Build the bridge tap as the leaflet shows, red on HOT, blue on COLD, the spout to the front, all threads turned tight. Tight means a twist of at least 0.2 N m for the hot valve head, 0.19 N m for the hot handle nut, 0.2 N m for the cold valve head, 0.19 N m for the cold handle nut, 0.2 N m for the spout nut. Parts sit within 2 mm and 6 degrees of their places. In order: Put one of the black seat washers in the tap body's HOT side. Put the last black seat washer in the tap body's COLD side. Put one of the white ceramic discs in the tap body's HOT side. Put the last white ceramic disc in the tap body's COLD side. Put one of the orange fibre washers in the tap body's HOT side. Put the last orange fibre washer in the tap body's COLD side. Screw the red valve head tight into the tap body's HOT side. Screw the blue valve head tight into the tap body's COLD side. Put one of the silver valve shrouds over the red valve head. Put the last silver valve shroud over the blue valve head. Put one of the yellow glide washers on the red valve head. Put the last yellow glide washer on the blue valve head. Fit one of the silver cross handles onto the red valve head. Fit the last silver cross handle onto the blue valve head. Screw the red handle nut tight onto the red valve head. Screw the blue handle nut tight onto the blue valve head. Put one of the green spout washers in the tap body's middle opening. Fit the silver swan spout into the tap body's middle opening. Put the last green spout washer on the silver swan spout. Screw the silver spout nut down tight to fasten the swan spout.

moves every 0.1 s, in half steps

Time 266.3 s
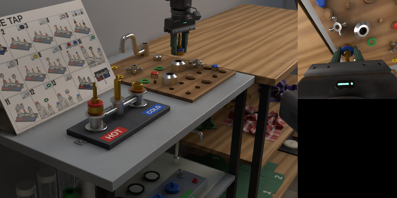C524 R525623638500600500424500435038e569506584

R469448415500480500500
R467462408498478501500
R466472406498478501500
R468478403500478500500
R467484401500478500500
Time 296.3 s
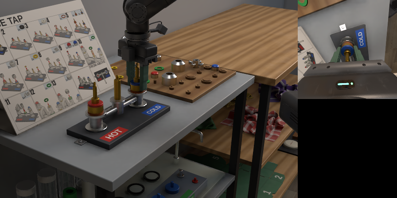C524 R491620545500600500570500429039e558499531

R503498501500528500500
hold
hold
R502498499500550500500
R502498499500592500500
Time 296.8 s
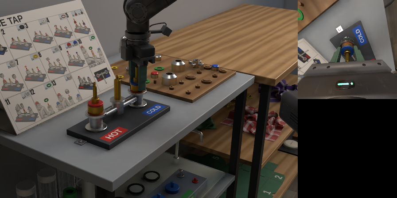C524 R491620546500600500542500409039e558499531

R500498500500570500500
R503498501500526500500
hold
hold
R503498501500504500510
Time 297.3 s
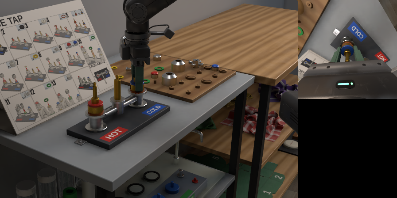C524 R491620545500600500523500403038e558499531

R503498501500502500507
hold
hold
hold
R502500499500502500500
